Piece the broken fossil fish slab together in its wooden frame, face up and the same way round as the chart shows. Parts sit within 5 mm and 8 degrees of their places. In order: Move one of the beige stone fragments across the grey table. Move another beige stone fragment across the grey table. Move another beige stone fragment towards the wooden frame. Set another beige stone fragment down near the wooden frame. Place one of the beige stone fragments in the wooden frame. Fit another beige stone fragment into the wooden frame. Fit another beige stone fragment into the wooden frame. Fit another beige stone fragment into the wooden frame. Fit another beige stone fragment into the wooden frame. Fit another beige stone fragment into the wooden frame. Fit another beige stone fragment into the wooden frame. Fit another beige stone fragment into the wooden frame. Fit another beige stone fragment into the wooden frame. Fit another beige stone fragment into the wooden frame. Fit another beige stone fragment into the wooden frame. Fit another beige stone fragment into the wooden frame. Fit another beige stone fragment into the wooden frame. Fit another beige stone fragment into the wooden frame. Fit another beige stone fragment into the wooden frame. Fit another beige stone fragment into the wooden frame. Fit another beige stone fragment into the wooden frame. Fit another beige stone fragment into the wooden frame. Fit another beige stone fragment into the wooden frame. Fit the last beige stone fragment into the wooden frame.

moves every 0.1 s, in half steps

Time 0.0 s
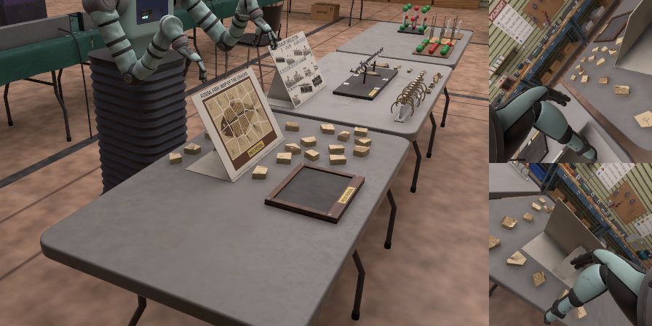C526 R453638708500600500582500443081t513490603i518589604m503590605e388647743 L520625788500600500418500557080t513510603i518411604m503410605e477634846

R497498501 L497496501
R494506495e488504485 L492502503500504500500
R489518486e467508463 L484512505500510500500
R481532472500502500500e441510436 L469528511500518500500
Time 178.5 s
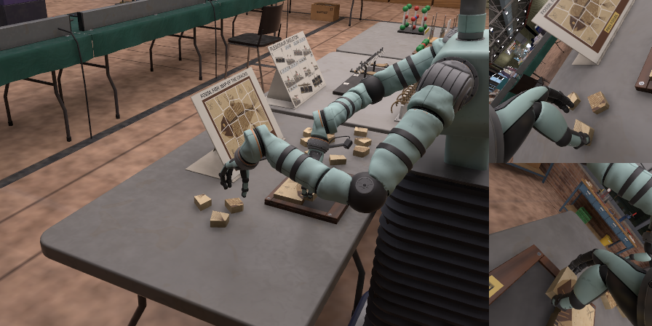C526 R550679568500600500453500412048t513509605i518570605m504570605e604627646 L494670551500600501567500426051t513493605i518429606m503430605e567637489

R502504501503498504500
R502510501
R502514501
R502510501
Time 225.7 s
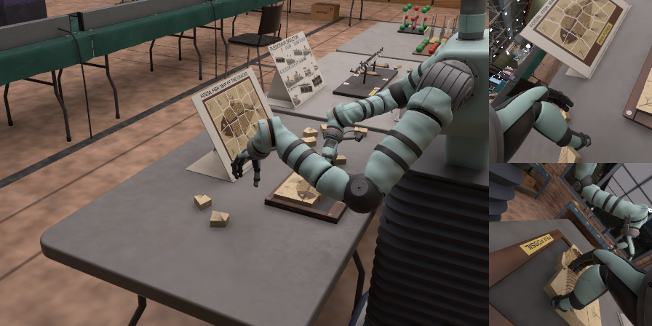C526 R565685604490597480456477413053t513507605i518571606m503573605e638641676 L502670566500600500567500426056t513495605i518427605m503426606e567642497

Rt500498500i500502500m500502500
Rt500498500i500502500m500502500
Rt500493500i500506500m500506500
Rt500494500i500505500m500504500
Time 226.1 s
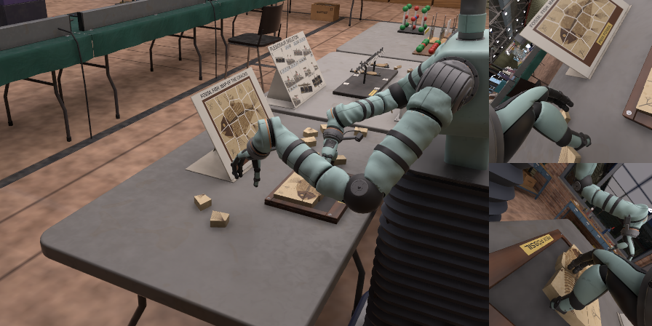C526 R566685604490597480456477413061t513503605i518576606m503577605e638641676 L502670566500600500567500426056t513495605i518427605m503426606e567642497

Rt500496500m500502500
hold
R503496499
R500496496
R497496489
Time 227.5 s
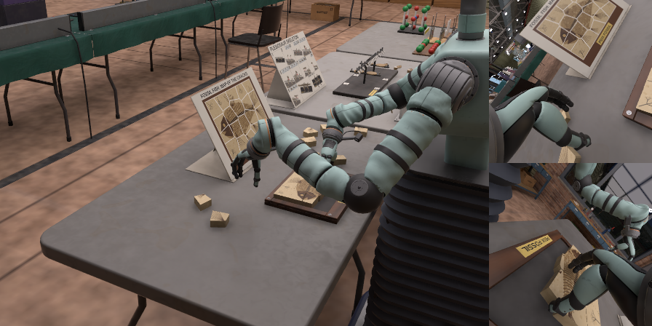C526 R565685603490597480456477413064t513501605i518577606m503578605e636641675 L502670566500600500567500426056t513495605i518427605m503426606e567642497

R502488501
R503480504
R502472519501504498500
R499468536503510495500t500503500i500499500m500497500
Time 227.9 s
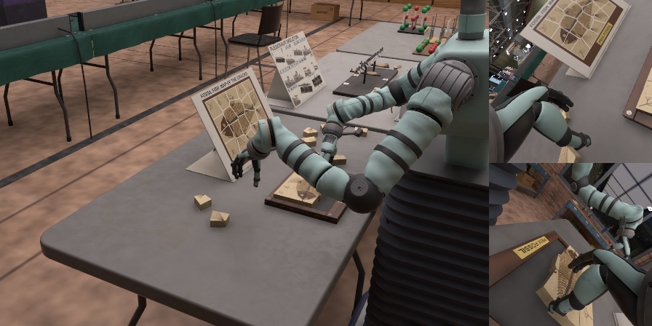C526 R565681606490598481454479414064t513501605i518577606m503578605e636640677 L502670566500600500567500426056t513495605i518427605m503426606e567642497

R498468560506516492500t500505500i500496500m500495500
R496474581509520491500t500505500
R496484590509520491500t500504500i500497500m500496500
R497492593511520492500t500501500i500501500m500499500e522476532
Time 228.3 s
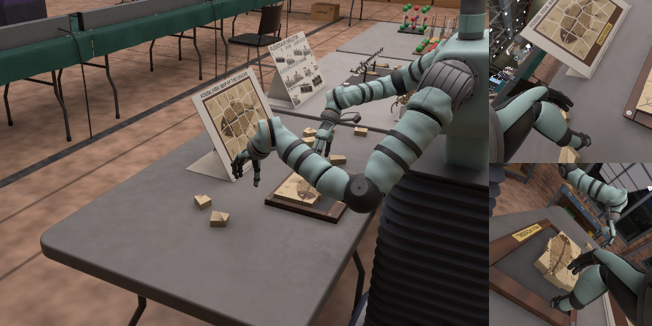C526 R563677624494599488441487420055t513506605i518574606m503573605e639633685 L502670566500600500567500426056t513495605i518427605m503426606e567642497

R496496595513520493500t500507500i500496500m500497500
R495500592513520493500t500501500i500501500m500499500
R495506592511522492500t500507500i500496500m500497500
R496514590510522494500t500498500i500499500m500500499
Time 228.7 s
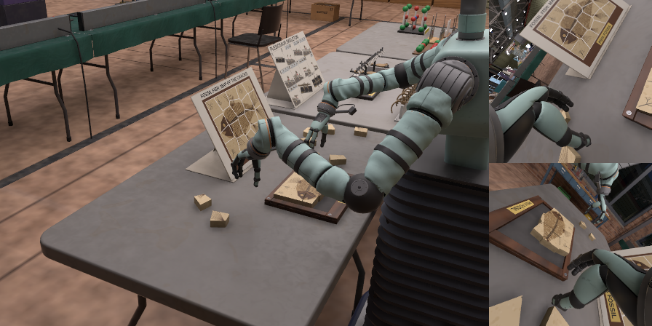C526 R562678645499600497428497430049t513510605i518572606m503571605e644628691 L502670566500600500567500426056t513495605i518427605m503426606e568642497

R497518580506520497500m500500499
R497520562505520498500m500501500
R499518536503516499500
R502510514502510501500
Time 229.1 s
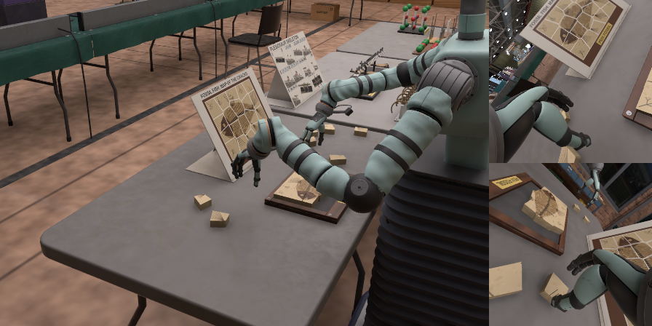C526 R561682656500600500420500440051t513507605i518571606m503572605e647627693 L503670566500600500567500426056t513495605i518427605m503426606e568642497

R503502504
R502498501500502500500
hold
hold
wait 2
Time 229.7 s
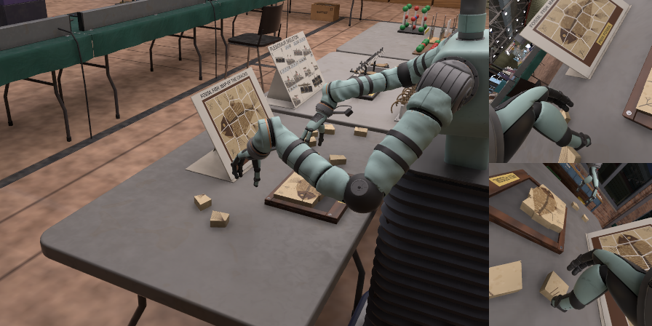C526 R561683657500600500419500442051t513507605i518571606m503572605e648627693 L502670566500600500567500426056t513495605i518427605m503426606e567642497

R502496496
hold
hold
hold
R502512501
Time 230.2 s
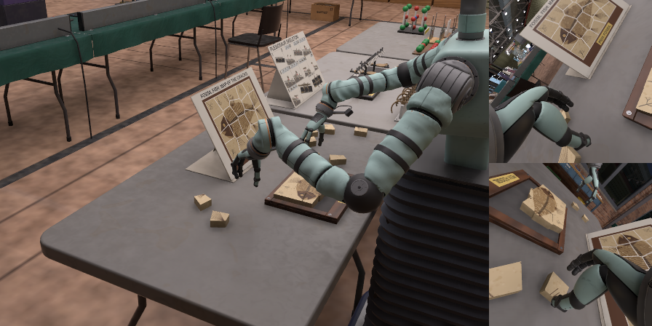C526 R561683656500600500419500442051t513507605i518571606m503572605e648627693 L502670566500600500567500426056t513495605i518427605m503426606e567642497

R502526501
R502528501
R503524499t500503500i500498500m500497500
R503516499t500508500i500493500m500492500
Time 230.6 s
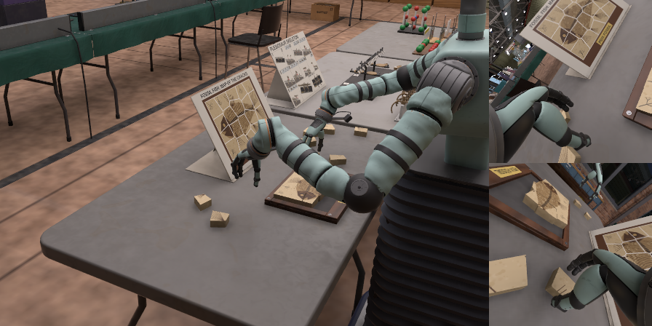C526 R561689656500600500419500442051t513508605i518571606m503571605e648630691 L502670566500600500567500426056t513495605i518427605m503426606e567642497

R503504499t500512500i500489500m500488500
R502500501t500511500i500489500m500489500
Rt500504499i500497499m500499499
Rt500508498i500496499m500499499
Rt501515496i500492497m500497498
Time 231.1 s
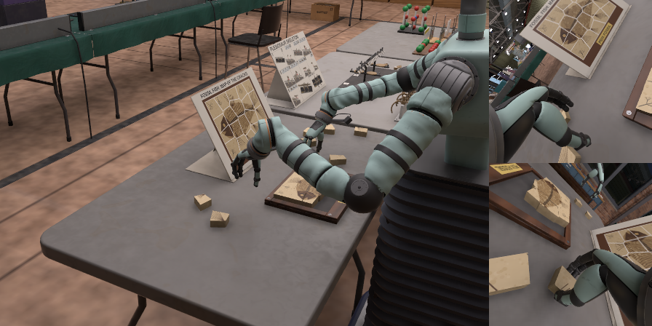C526 R562690657500600500419500442032t513517604i518562605m503563605e648631691 L502670566500600500567500426056t513495605i518427605m503426606e567642497

Rt501516497i500491498m500495499
Rt501516497i499489498m500493499
R503494499
R503486499t501516496
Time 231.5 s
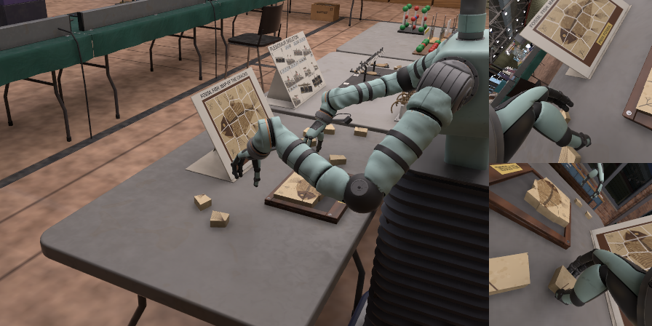C526 R562690657500600500419500442031t513518604i517561605m503562605e648631691 L502670566500600500567500426056t513495605i518427605m503426606e567642497

R501476498i500489497
R498466490501508503500
R496456482502520501500
R494454468501532498500
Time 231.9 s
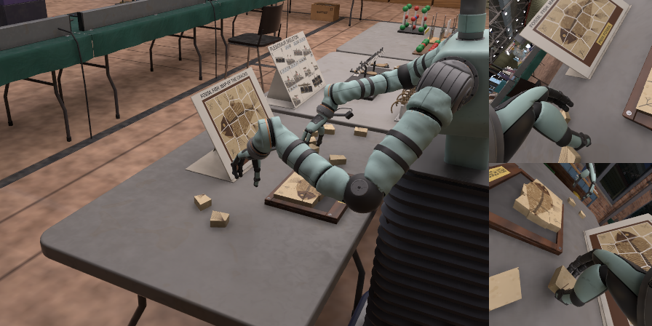C526 R561683655500600501415500448031t513518604i518561605m503562605e648629692 L502670566500600500567500426056t513495605i518427605m503426606e568642497

R488458453498542499500
R486468445500548500500
R485478443500550500500
R483488442499550502500
